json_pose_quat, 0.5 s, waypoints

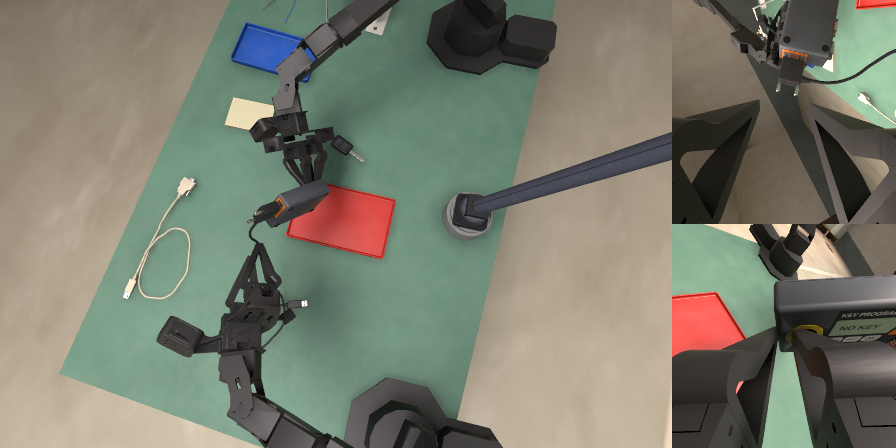R 326 63 176, -38 82 -43, 50 57 65, 11. L 365 225 304, 29 -92 -26, 35 36 -86, 44. Camera 223 293 903, 6 -23 -97, -97 -23 0
{"right": {"position": [0.326, 0.063, 0.176], "rotation": [0.299, -0.140, -0.835, -0.440], "gripper": 0.011}, "left": {"position": [0.365, 0.225, 0.304], "rotation": [0.228, 0.062, 0.792, -0.563], "gripper": 0.044}}

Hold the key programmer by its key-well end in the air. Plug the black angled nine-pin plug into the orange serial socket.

{"right": {"position": [0.325, 0.062, 0.142], "rotation": [0.137, 0.072, -0.888, -0.433], "gripper": 0.000}, "left": {"position": [0.362, 0.253, 0.321], "rotation": [0.230, 0.062, 0.796, -0.556]}}
